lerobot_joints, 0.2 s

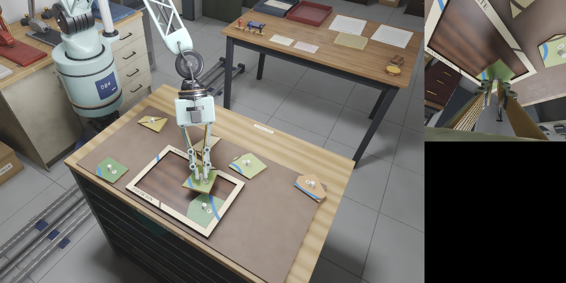R joints 11 44 95 -56 22 -95, 972 -288 116, 39 -39 -84, 72 69 1, 14. Torso joints 103. Base. Camera 1345 -771 882, -39 58 -72, 82 57 1
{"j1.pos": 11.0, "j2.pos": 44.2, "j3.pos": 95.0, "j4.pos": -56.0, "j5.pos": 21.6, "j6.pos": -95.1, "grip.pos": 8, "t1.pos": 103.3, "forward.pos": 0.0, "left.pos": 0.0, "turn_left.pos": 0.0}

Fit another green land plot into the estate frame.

{"j1.pos": 11.1, "j2.pos": 41.2, "j3.pos": 101.7, "j4.pos": -61.2, "j5.pos": 20.9, "j6.pos": -88.7, "grip.pos": 0, "t1.pos": 103.3, "forward.pos": 0.0, "left.pos": 0.1, "turn_left.pos": 0.0}
